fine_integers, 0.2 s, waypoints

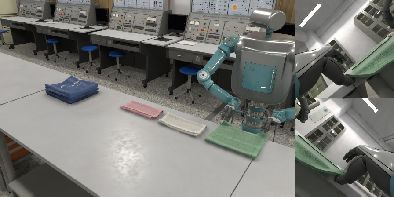R 529 -53 832, 82 5 -56, 56 4 83, 62, tips 15 8 124, 21 85 126, 4 85 125. L 528 169 834, 82 -5 -57, -56 4 -83, 62, tips 15 -9 124, 21 -85 125, 4 -85 125. Base. Camera 1854 376 1598, -72 -55 -42, -61 79 0
52851,-5255,83244,15900,16961,8967,6188,1524,830,12408,2091,8502,12563,395,8534,12535,52839,16888,83403,-15931,16922,-8890,6160,1523,-853,12404,2112,-8514,12523,408,-8514,12525,0,0,0

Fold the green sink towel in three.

52982,-5224,83534,15983,17002,8968,6182,1530,832,12410,2087,8522,12562,399,8554,12538,52915,16831,83694,-15975,16972,-8848,6203,1526,-832,12402,2107,-8534,12523,414,-8576,12520,14,0,0
